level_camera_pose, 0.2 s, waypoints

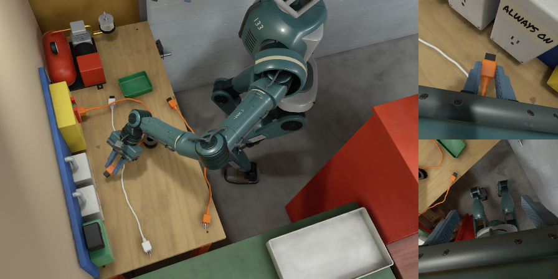R 30 920 986, 0 100 0, 9 0 100, 110. L -204 1290 503, -45 71 -54, -75 2 66, 24. Base. Camera 2099, 9 90 43, 100 -10 0
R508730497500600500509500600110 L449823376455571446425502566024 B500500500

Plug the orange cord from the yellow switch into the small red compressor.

L449810376455571446424502565001
